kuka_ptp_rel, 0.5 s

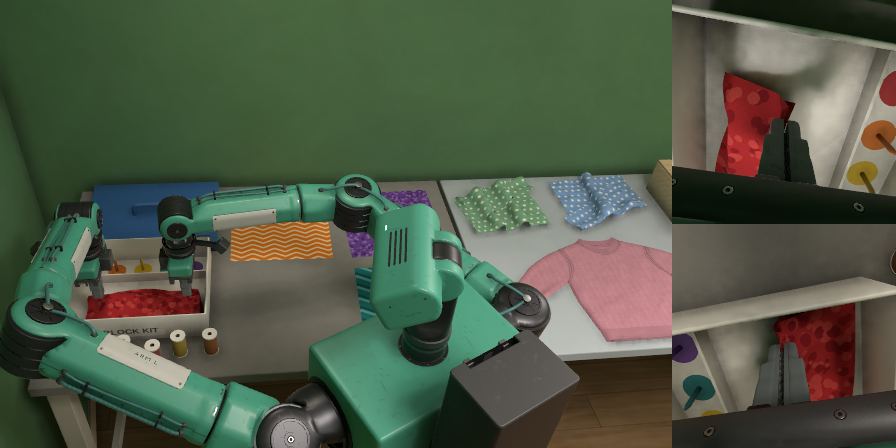R joints 99 -14 -93 59 99 -90 8, 586 213 58, 0 0 -100, -90 44 0, 2. L joints -58 136 48 81 115 -76 -91, 670 383 61, 1 0 -100, 89 -45 0, 2. Torso joints 447. Base. Camera -412 509 1136, 62 -43 -66, -53 -85 5

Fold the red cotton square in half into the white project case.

R: PTP_REL {A1 -2.04, A2 0.47, A3 -0.91, A4 -2.39, A5 -1.45, A6 1.03, A7 -2.94}
R: GRIP(0.3)
L: PTP_REL {A1 -3.55, A2 3.10, A3 0.54, A4 -4.12, A5 0.68, A6 1.62, A7 -0.86}
L: GRIP(5.4)
